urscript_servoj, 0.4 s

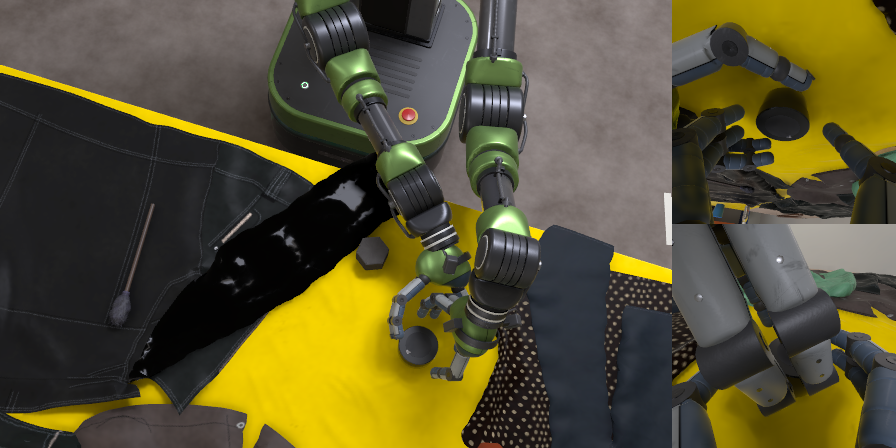R joints -41 59 43 13 -27 79, 809 315 48, 97 9 -23, 13 -98 15, 86, tips 0 -52 145, 12 50 146, -12 53 147. L joints 14 64 58 11 -82 -159, 817 324 61, 11 -37 -92, 92 40 -5, 78, tips 0 48 145, 12 -47 147, -12 -48 146. Torso joints 226. Camera 1182 262 1398, -35 -10 -93, -31 95 1
servoj([-0.7096, 1.0214, 0.7427, 0.2194, -0.4776, 1.3758]) # right
rq_move(80) # right
set_thumb([0.000, -0.052, 0.145]) # right
set_index([0.012, 0.050, 0.146]) # right
set_middle([-0.012, 0.053, 0.147]) # right
servoj([0.2367, 1.1254, 1.0195, 0.1851, -1.4258, -2.7747]) # left
rq_move(97) # left
set_thumb([0.000, 0.048, 0.145]) # left
set_index([0.012, -0.047, 0.147]) # left
set_middle([-0.012, -0.048, 0.146]) # left
set_torso([0.226])

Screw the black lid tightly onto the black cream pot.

servoj([-0.7890, 0.8269, 1.3004, 0.0369, -0.8320, 1.5685]) # right
rq_move(79) # right
set_thumb([0.000, -0.053, 0.145]) # right
set_index([0.012, 0.051, 0.146]) # right
set_middle([-0.012, 0.051, 0.147]) # right
servoj([0.3189, 1.3252, 0.9041, 0.2380, -1.5238, -2.8233]) # left
rq_move(96) # left
